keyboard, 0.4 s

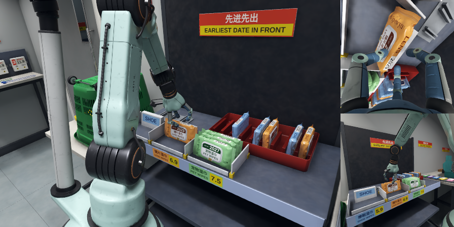R 11 454 890, 24 93 28, 59 -37 72, 46, tips 0 -31 147, 27 16 146, -27 16 146. Base. Camera 556, -3 43 90, 100 8 0

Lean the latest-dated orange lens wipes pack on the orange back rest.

> d6 f2 w8 i2 l2
